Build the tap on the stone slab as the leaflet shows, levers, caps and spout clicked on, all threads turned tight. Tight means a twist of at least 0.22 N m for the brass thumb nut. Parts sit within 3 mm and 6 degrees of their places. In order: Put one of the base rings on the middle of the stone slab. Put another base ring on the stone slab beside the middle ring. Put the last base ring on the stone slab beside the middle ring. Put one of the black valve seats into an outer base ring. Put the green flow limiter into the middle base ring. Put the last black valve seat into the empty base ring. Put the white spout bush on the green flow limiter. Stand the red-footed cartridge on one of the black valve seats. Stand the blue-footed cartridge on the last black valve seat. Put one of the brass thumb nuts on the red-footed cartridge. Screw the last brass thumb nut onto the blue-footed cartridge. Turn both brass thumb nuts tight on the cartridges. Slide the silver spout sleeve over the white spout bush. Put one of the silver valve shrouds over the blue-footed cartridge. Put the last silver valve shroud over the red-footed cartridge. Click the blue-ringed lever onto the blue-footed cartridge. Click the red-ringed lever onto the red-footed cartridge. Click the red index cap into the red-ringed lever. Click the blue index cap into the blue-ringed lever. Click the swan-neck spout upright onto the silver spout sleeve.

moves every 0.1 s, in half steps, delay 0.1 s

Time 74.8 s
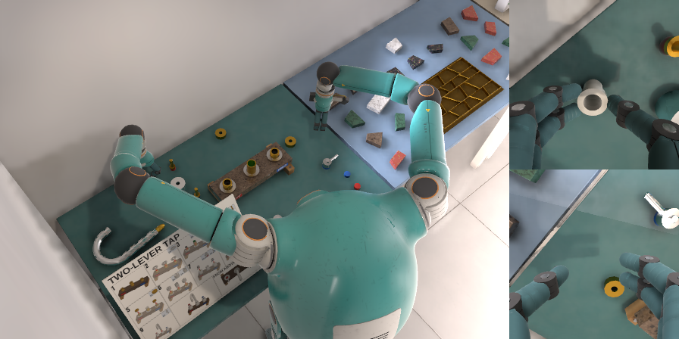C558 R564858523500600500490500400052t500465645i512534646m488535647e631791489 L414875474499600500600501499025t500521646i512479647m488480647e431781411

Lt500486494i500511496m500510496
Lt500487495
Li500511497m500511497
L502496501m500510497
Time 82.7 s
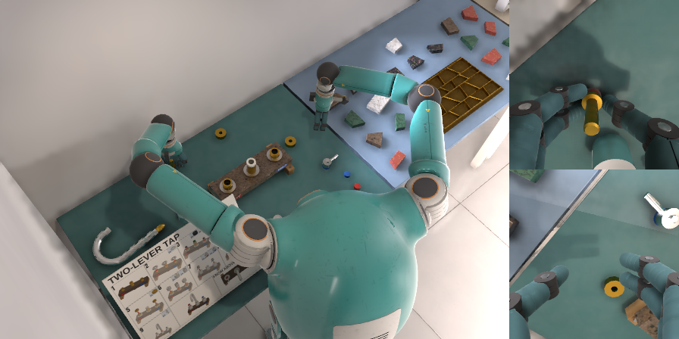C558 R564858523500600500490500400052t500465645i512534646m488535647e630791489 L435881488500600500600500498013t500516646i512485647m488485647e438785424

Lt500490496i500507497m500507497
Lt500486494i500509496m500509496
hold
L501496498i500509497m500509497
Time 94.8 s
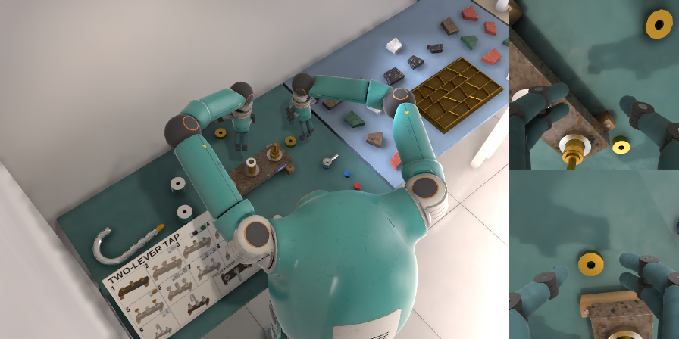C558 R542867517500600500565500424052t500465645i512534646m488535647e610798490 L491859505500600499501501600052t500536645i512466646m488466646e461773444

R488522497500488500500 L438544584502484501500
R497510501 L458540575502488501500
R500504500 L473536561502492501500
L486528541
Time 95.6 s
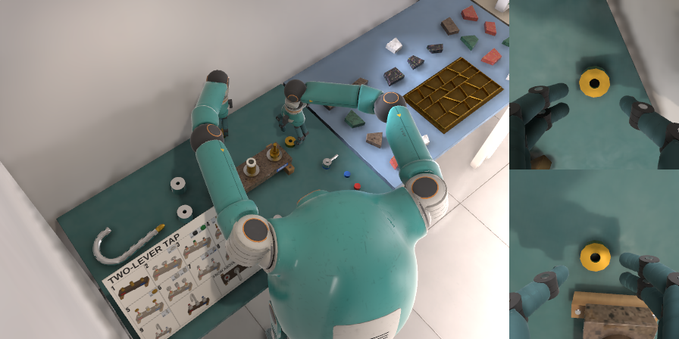C558 R540871517500600500572500430052t500465645i512534646m488535647e608800489 L477871525500600499489501599052t500536645i512466646m488466646e474793454

hold
L496518500t500496500i500504500m500504500
L493536500502500501500t500495500i500505500m500505500
L494544501t500495500i500505500
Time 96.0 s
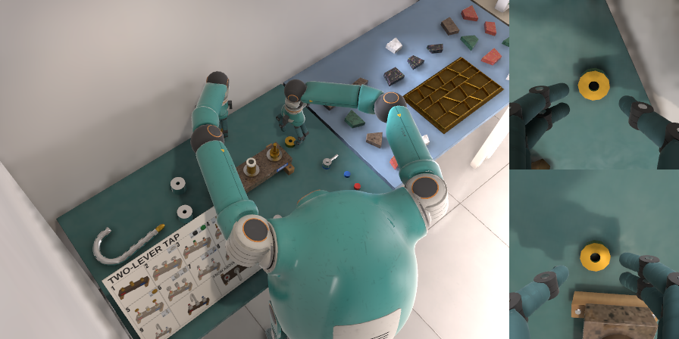C558 R540871517500600500572500430052t500465645i512534646m488535647e608800489 L476876525500600500489500599047t500533646i512468647m488468646e475796454

L494538501t500495500i500505500m500505500
L497530501t500495500i500505500m500505500
L500516500t500495500i500505500m500505500
L500508500t500495500i500505500m500505500
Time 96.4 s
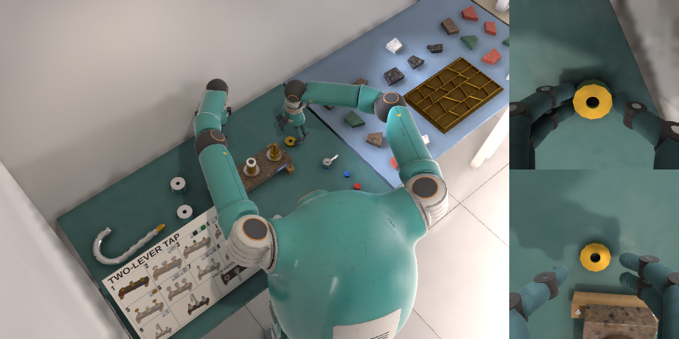C558 R540871517500600500572500430052t500465645i512534646m488535647e608800489 L475882525500600500489500599036t500527646i512474647m488474646e477800454

Lt500499500i500501500m500505500
Lt500492498i500505499m500505499
Lt500484495i500512497m500511497
Lt500477491i500517494m500516494
Li500516495m500516495
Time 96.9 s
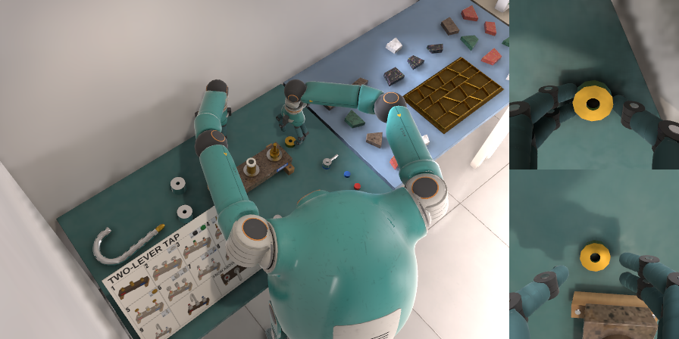C558 R540871517500600500572500430052t500465645i512534646m488535647e608800489 L475882525500600500489500599033t500525645i512475647m488475647e477801454

Lt500478492i500517495m500517495
L501496498
L502482489500496500500
L503464476500488500500
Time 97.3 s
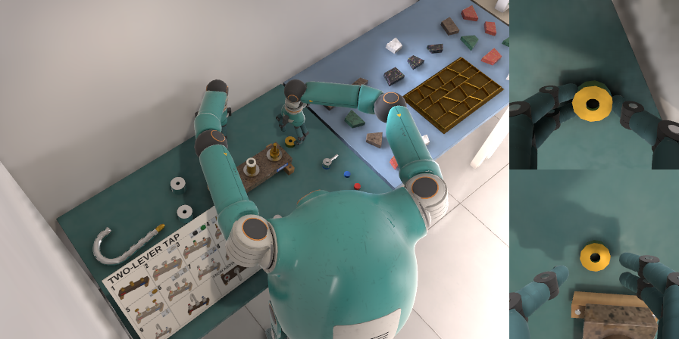C558 R540872517500600500572500430052t500465645i512534646m488535647e608800489 L476882525500600500489500599032t500525645i512476646m488475646e474798454

L504450455500468500500
L508444439500450500500e440410464
L509444430498438499500e447408460
L509446425498430499500
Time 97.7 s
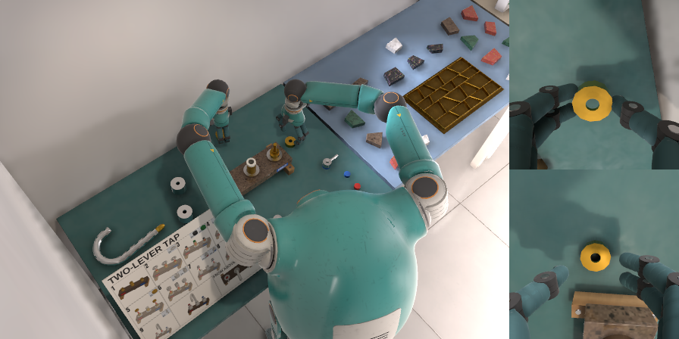C558 R540871517500600500572500430052t500465645i512534646m488535647e608800489 L477870515499600501461499592032t500525645i512476646m488475646e462780446

L509450423498426499500
L511446426498426499500
L512452425498424499500
L510454424498424499500
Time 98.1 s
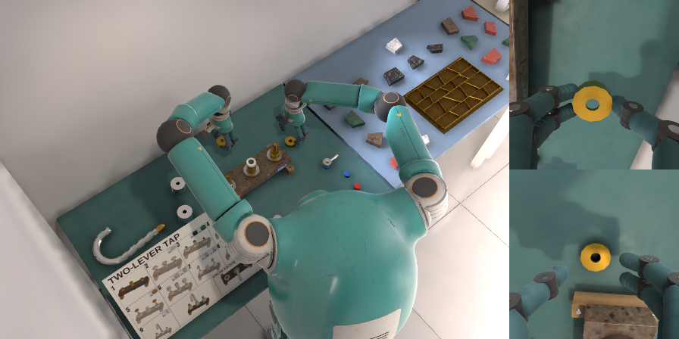C558 R540871517500600500572500430052t500465645i512534646m488535647e608800489 L479859498499600501418499558032t500525645i512476646m488475646e454764436

L511454419498426499500
L511454415498426499500
L512460418498438499500e474462441
L510468424497458501500e474478448
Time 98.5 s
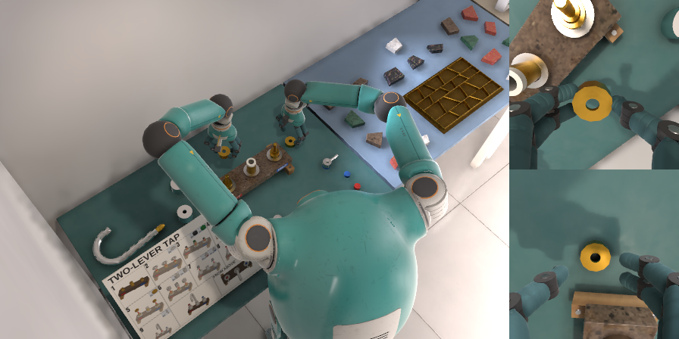C558 R540871517500600500572500430052t500465645i512534646m488535647e608800489 L482849480500600501400500506032t500525645i512476646m488475646e449752423

L507484443497476501500e481484462
L505498465
L503504483
hold
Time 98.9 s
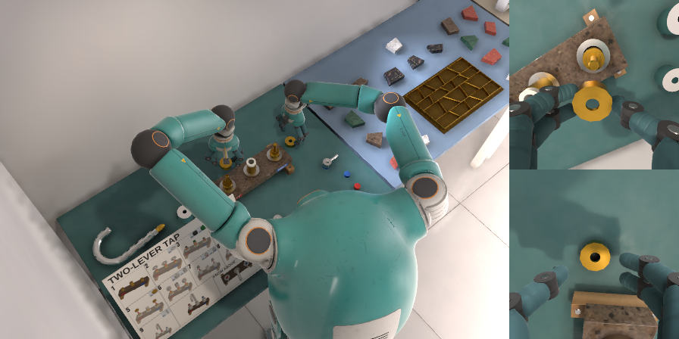C558 R540872517500600500572500430052t500465645i512534646m488535647e608800489 L484847469499600500400499491032t500525645i512476646m488475646e446750417

hold
hold
L500502488
L502502478e485508486
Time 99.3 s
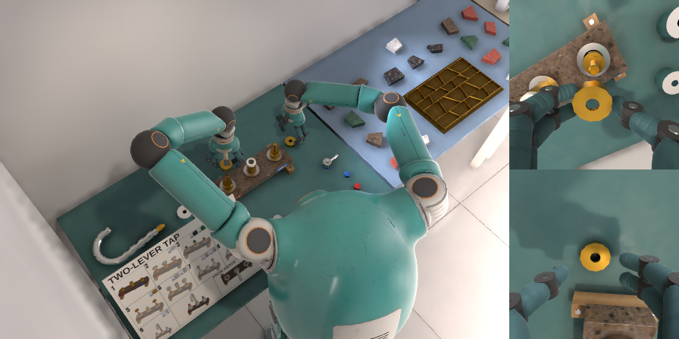C558 R540871517500600500572500430052t500465645i512534646m488535647e608800489 L484847468499600500400499491032t500525645i512476646m488475646e446750417

L503504473e477516483
L501506472
L501504479
L502504489
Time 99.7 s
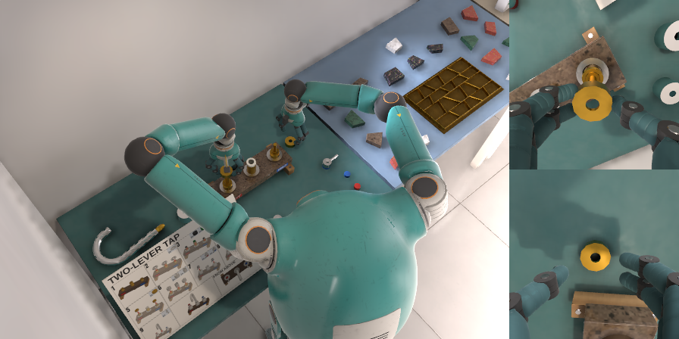C558 R540871517500600500572500430052t500465645i512534646m488535647e608800489 L484848463499600500400499491032t500525645i512476646m488475646e443752414

L500510496
L498516499
L500524500
L500532500
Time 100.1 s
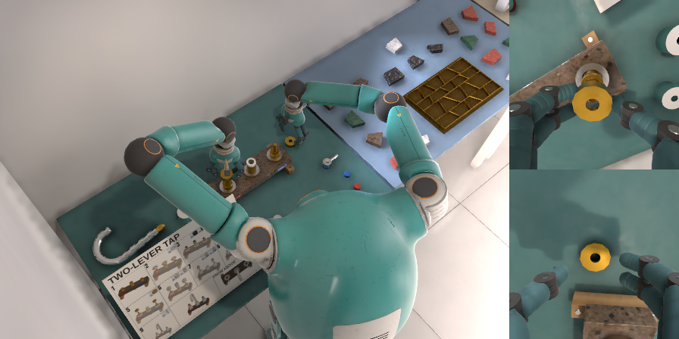C558 R540871517500600500572500430052t500465645i512534646m488535647e608800489 L484851462499600500400499491032t500525645i512476646m488475646e442754415

L500538500
L500538500
L500532500
L500524500
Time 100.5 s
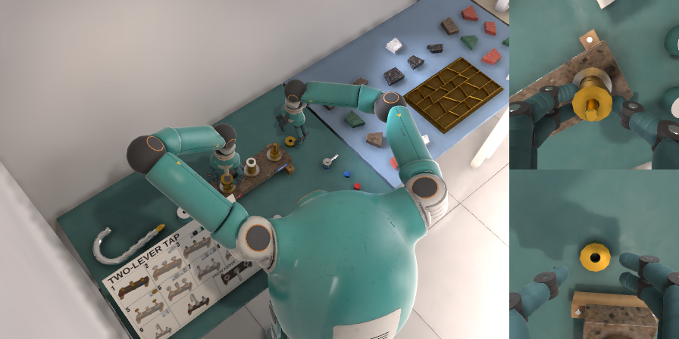C558 R540871517500600500572500430052t500465645i512534646m488535647e608800489 L484859462499600500400499491032t500525645i512476646m488475646e443757419

L500514500
hold
hold
hold
R500516500t500505500i500495500m500495500 Lt500489497i500509498m500509498
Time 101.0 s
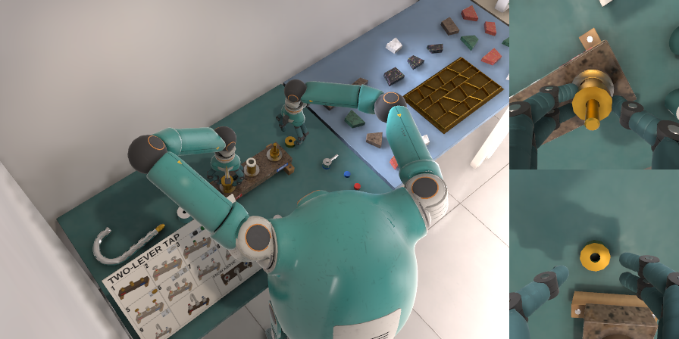C558 R540871517500600500572500430052t500465645i512534646m488535647e608800489 L484861462499600500400499491032t500524645i512476646m488475646e443758419

R500534500 L500502500500498500500t500501500i500501500m500501500
R500542500i500495500m500495500 Lt500501500i500499500m500499500
R500538500t500505500i500495500m500495500 Lt500502500i500497500m500497500
R497528501i500495500m500495500 L498498499t500503500i500496500m500496500
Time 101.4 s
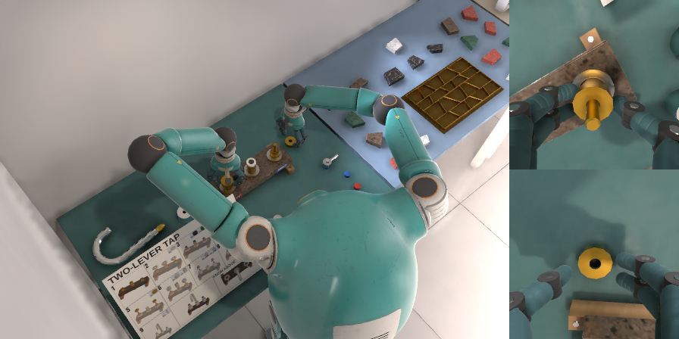C558 R540879517500600500572500430043t500469645i512529647m488530647e607804489 L484861462500600500400500490035t500527645i512474647m488474647e443758419

R499516502t500504500i500495500m500495500 L500490500t500508500i500492500m500492500
R500508500t500504500i500495500m500495500 L502478508t500508500m500493500
Rt500499500i500501500m500499500 L504464519e510482499
Rt500507498i500494498m500495498 L507446530m500498500e513476499
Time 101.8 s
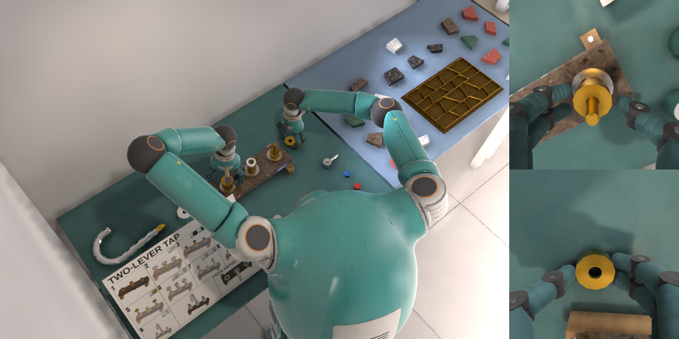C558 R539882517500600500572500430035t500473645i512525647m488525647e606805488 L484857463500600500400500490050t500534645i512467647m488467647e444756419

Rt500516495i500488496m500489496 L509430539e512474496
Rt500522492i500483495m500484495 L508426543501502498500i500499500e514476500
L510432544
L508458536
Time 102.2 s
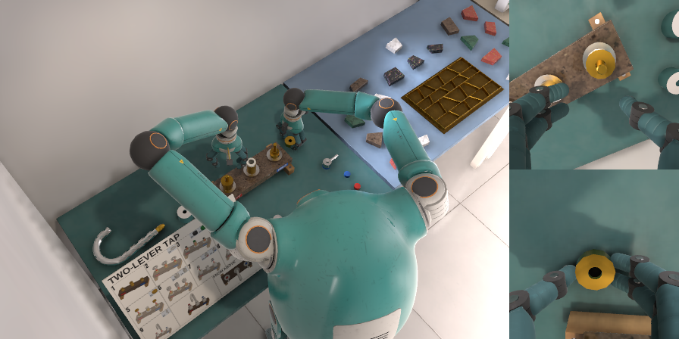C558 R539882517500600500572500430032t500475645i512524646m488524646e606806489 L486843472500600500400500491052t500535645i512466647m488466647e447751419

R500496500500498500500m500484496 L506480528
R497478501500490500500i500483495 L504496517
R496456500500480500500
R489436498500460500500t500514496i500488497m500489497
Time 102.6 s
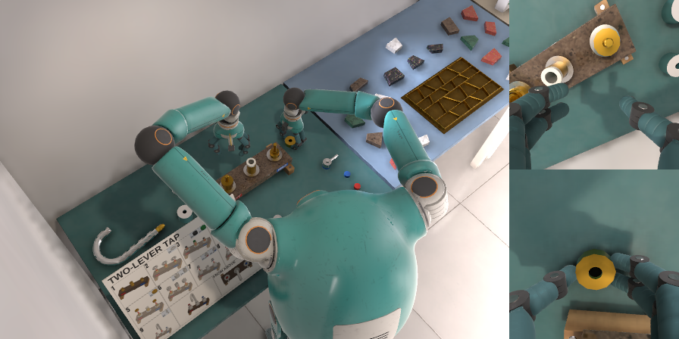C558 R539879517500600500575500434032t500475645i512524646m488524646e607803489 L487838477500600500400500491052t500535645i512466647m488466647e448750421

R484424499500438500500
R482420498498430499500t500515496i500487497
R482422498498428499500t500518494i500486496m500487496
R479422499500428500500t500520493i500484495m500485495
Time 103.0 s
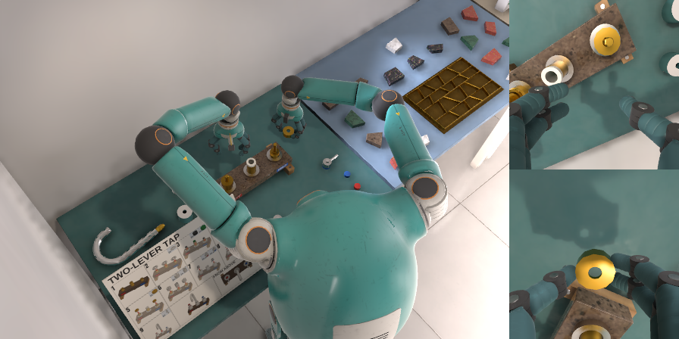C558 R536862516500600500597500475033t500474645i512524646m488524646e605794489 L487838477500600500400500491052t500535645i512466647m488466647e448750421

R479422499500434500500t500521492i500483495
R482432498500454500500
R485448498500476500500
R492472497
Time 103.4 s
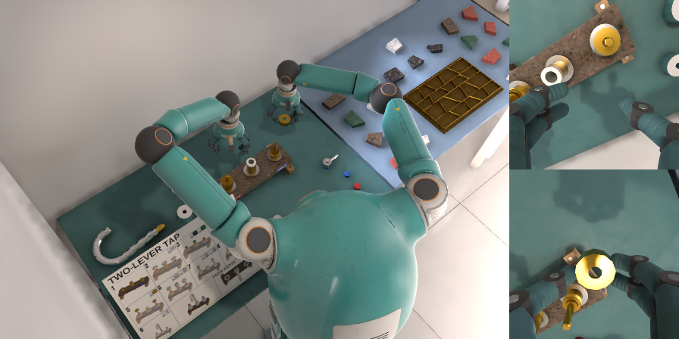C558 R532846516500600500599500516032t500475645i512524646m488524646e601787488 L487838477500600500400500491052t500535645i512466647m488466647e448750421

R497492501500498500500
hold
hold
B499501500
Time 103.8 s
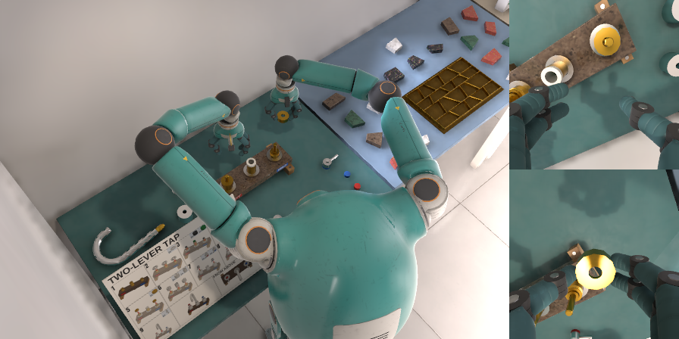C558 R531844516500600500598500518032t500475645i512524646m488524646e601786488 L487839477500600500400500491052t500535645i512466647m488466647e448750421

B492504500
B479510500
R500496493500500500500 B465517500
B456521501
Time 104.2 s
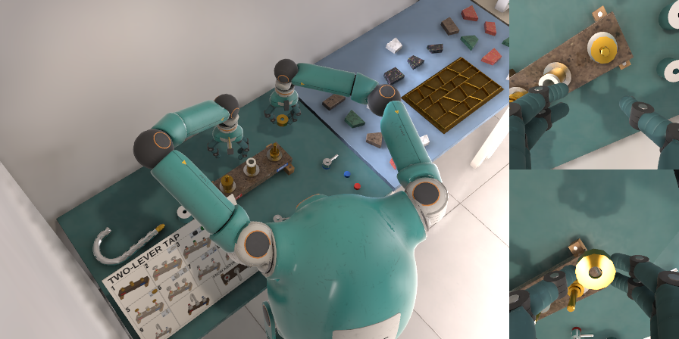C558 R530845508500600499598500518032t500475645i512524646m488524646e599786479 L486839469500600500400500491052t500535645i512466647m488466647e447750412

R498494492t500514496i500488497m500489497 B455522501
B460519500
B471514500
Rm500490497 B486507500
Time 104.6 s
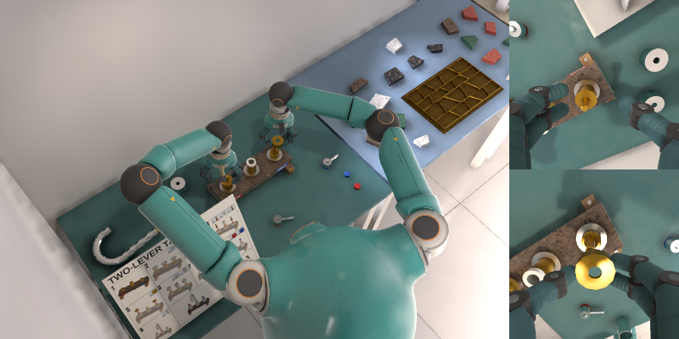C558 R525844487500600500598500518033t500474645i512524647m488524646e595786460 L482838447500600501400501491052t500535645i512466647m488466647e443750392

hold
hold
hold
hold
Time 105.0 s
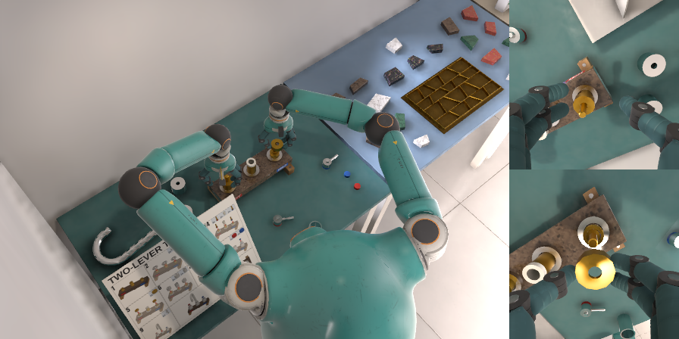C558 R526845488500600500598500518033t500474645i512524647m488524646e595786460 L482839448500600500400500491052t500535645i512466647m488466647e443750392

hold
hold
hold
hold
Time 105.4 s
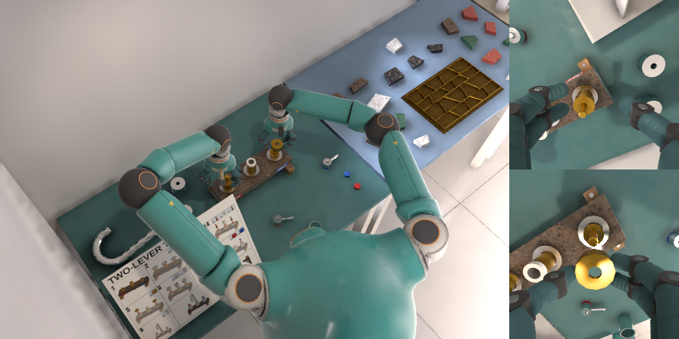C558 R525844487500600500598500518033t500474645i512524647m488524646e595786460 L482839448500600500400500491052t500535645i512466647m488466647e443750392

hold
R500506493
R499514490
R500512493
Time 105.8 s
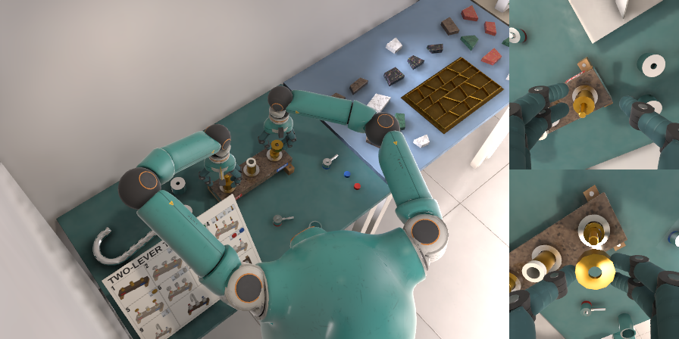C558 R525846486500600500598500518033t500474645i512524647m488524646e595787460 L482838448500600500400500491052t500535645i512466647m488466647e443750391

hold
hold
R498500511
R496502521
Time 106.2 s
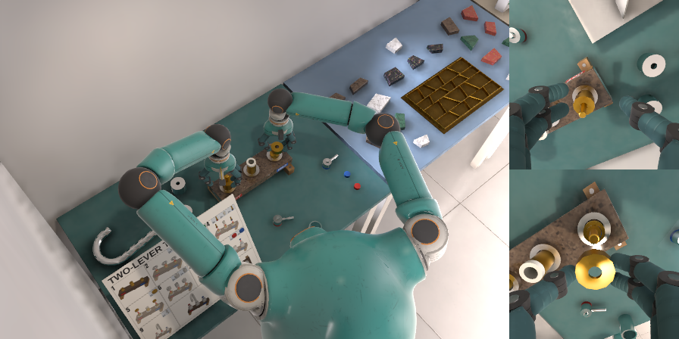C558 R525846486500600500598500518033t500474645i512524647m488524646e595787460 L482838448500600500400500491052t500535645i512466647m488466647e443750391

R495504527
R495504527
R495504518
R498504511
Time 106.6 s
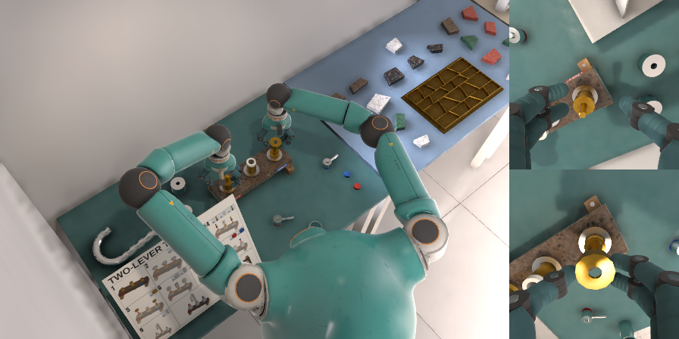C558 R524847491500600500598500518033t500474645i512524647m488524646e591788459 L482839448500600500400500491052t500535645i512466647m488466647e443750391

R500508504
R500514500
R500524500
R500532500
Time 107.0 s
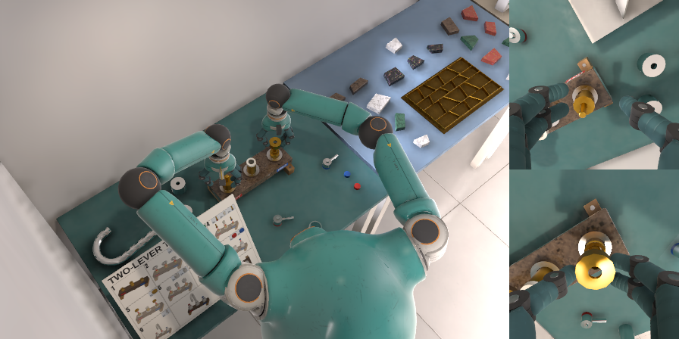C558 R524850492500600500598500518033t500474645i512524647m488524646e591790459 L482838448500600500400500491052t500535645i512466647m488466647e443750391

R500538500
R500540500
R500534500
R500524500
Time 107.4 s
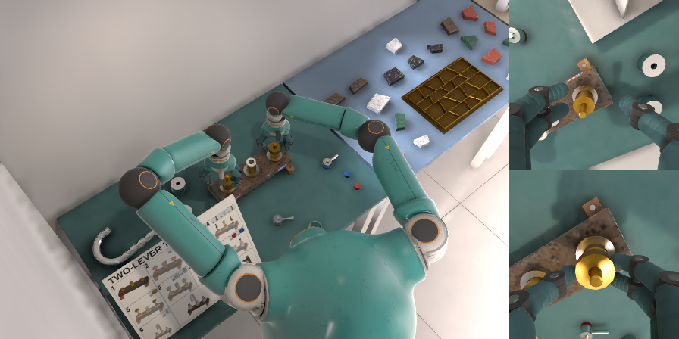C558 R524859492500600500598500518033t500474645i512524647m488524646e591794459 L482839448500600500400500491052t500535645i512466647m488466647e443750392

R500512500
hold
Rt500515495i500487496m500489497
Rt500514495i500488496
L501504503
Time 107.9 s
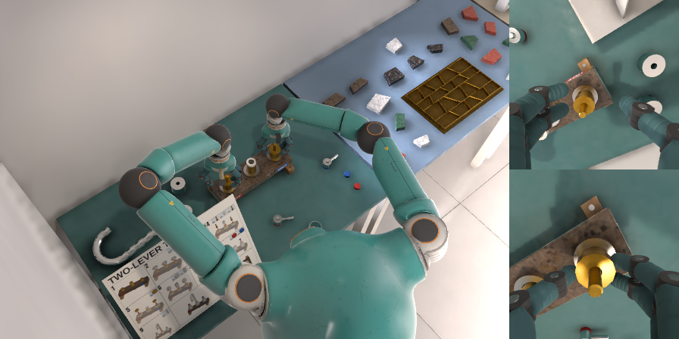C558 R524860492500600500598500518032t500475645i512525646m488524646e591795459 L482838448500600500400500491052t500535645i512466647m488466647e443750391

L504516519500496500500
L507530538500492500500
Rt500514496 L510542551500488500500
L511546557500486500500
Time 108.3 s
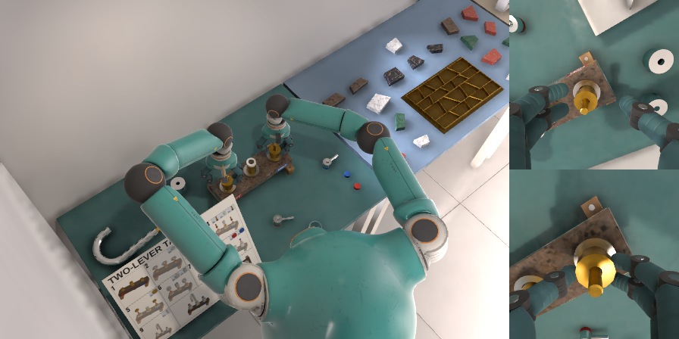C558 R524860492500600500598500518032t500475645i512525646m488524646e591795459 L483844455500600500401500485052t500535645i512466647m488466647e446754399

L509536546
L505522527500496500500
Rt500515495i500487496 L502510511
Rt500517494i500485496m500487496
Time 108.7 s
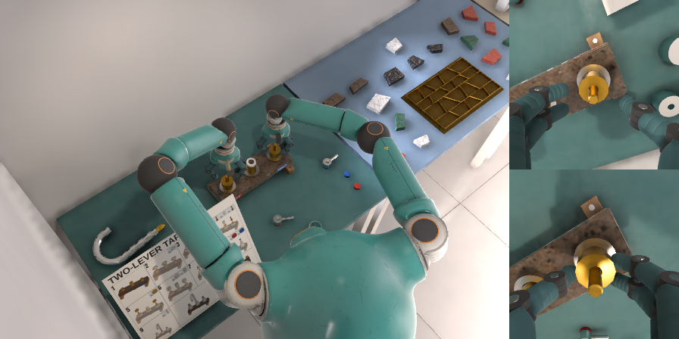C558 R524860492500600500598500518032t500475645i512525646m488524646e591795459 L484850462500600500402500481052t500535645i512466647m488466647e450758405

Rt500519493i500483495m500485495 L500500500
Rt500520492
R498500499500506500500t500521492i500482494m500484495 L500502500t500496500i500504500m500504500
R499500502500542500500t500522492i500481494m500483495 L497516501t500495500i500505500m500505500
R499500502502580501500 L497532501t500495500i500505500m500505500
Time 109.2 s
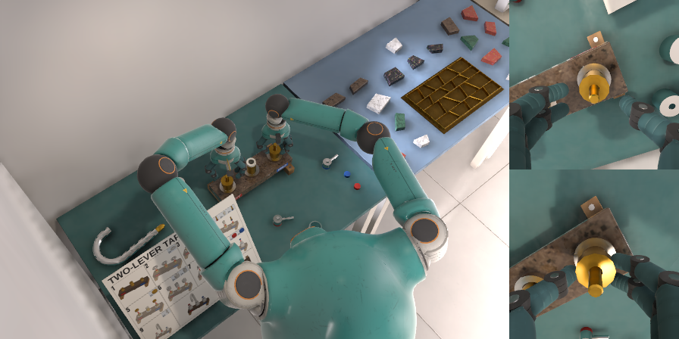C558 R524860492500600500599500512032t500475645i512525646m488524646e590795458 L484851462500600500402500481049t500534645i512467647m488467647e450759406

R499500502502598501500t500516495i500485496m500488497 L497540501502500501500t500495500i500505500m500505500
R501500503500600500500t500514495i500486496 L497540501t500495500i500505500m500505500
R502502501500600500500t500515495 L497530501t500495500i500505500m500505500
R502502501500600500500 L500516500t500495500i500505500m500505500
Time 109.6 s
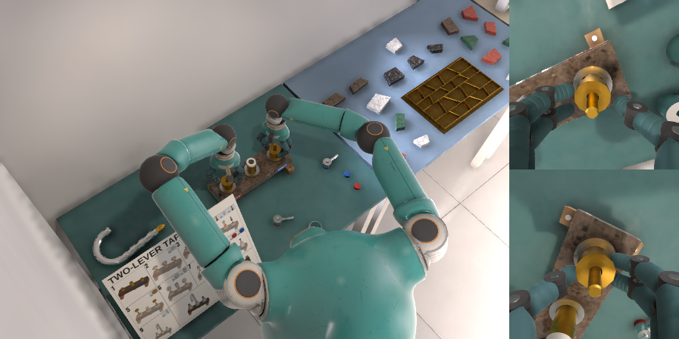C558 R524860492500600500582500443032t500475645i512525646m488524646e590795458 L484859462500600500402500481037t500527645i512473647m488473647e450762408

R502500501500602500500 L500508500t500495500i500500499m500500499
R503502499500600500500 Lt500496499i500504499m500503499
R503502499500600500500t500518494i500485496m500487496 Lt500487496i500511497m500510497
R503500499500600500500t500521492i500483495m500486495 Lt500480492i500518495m500518495
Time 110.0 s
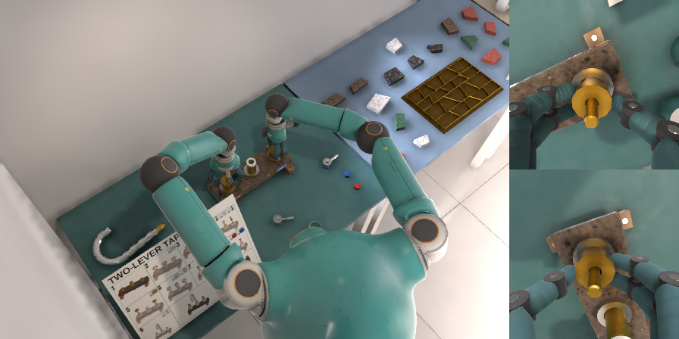C558 R524860492500600500520500402032t500474645i512524646m488523646e590795458 L484860462500600501402500481034t500525645i512474646m488474646e450763408

R503500499500600500500t500523491i500482494m500484495 Lt500478491i500519494m500519494
R504500498500600500500 Lt500477491i500519494
R504500498500600500500 L500500500500506500500
R502502497500600500500 L500500500500518500500t500478491
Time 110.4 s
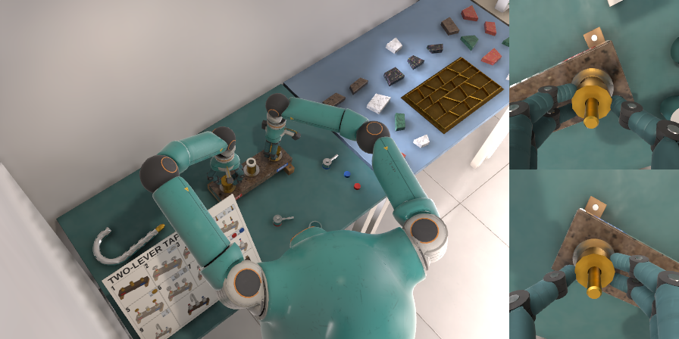C558 R524860493500600500447500415032t500474645i512524646m488523646e591794459 L484860462500600501402500482031t500523645i512475646m488476646e450763408

R503500495500600500500 L500500500500552500500
R503500495500600500500 L500500500500588500500
R502502494498600499500 L500500500500604500500e492510497
R502500494498592499500 L500500500502608501500
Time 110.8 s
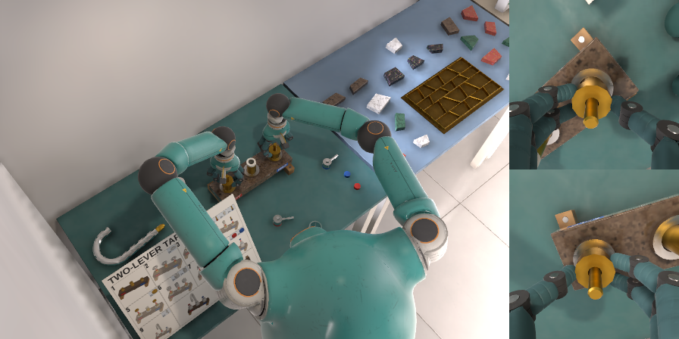C558 R525860493500600500403500476032t500475645i512524646m488523646e591794459 L484860462500600500404500529031t500523645i512475646m488476646e449765408

R502500494500556500500 L500500500502608501500
R500500493500520500500 L500500500500608500500
L500500500500608500500
L500500500502608501500e494510498
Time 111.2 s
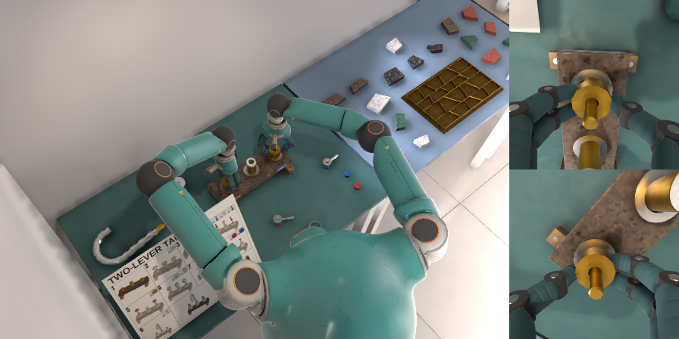C558 R525860493500600500401500512032t500475645i512524646m488523646e591794459 L484860463501600500456500590031t500523645i512475646m488476646e446769407

L500500500502608501500
L500500500502610501500
L498500499500610500500
R499500494 L498500499500608500500e496508500
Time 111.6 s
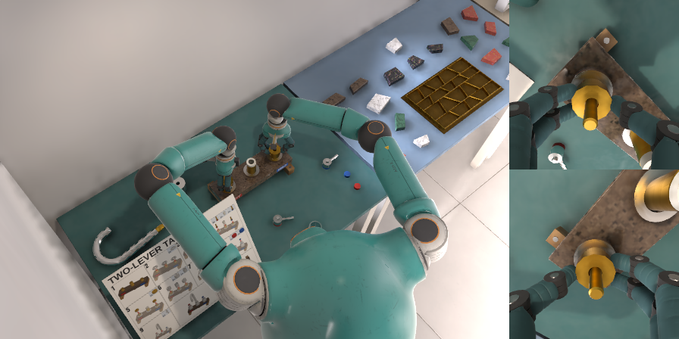C558 R525860493500600500401500512032t500475645i512524646m488523646e591794459 L485861462500600500537500593031t500523645i512475646m488476646e445772407

L498500499502606501500
L498500499503606499500
L498500499501608498500
L497500501500610500500e497508498
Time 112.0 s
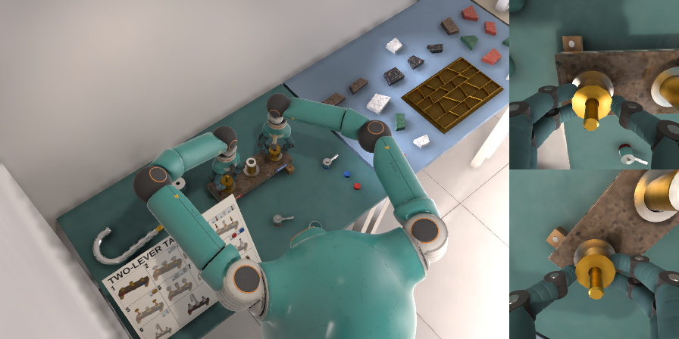C558 R525860493500600500401500512032t500475645i512524646m488523646e591794459 L485861462500600499593500537031t500524645i512475646m488476646e444775407

L497500501500608500500
L499500502501608498500
L499500502503608499500
L499500502503608499500e497504498
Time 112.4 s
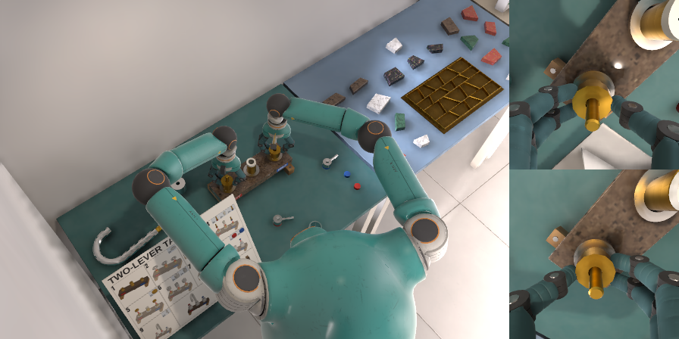C558 R525860493500600500401500512032t500475645i512524646m488523646e591794459 L484861462500600499590500457031t500524645i512476646m488476646e443777406

L499500502500610500500
L499500502500608500500
L499500502501608498500
L499500502501610498500e498504499
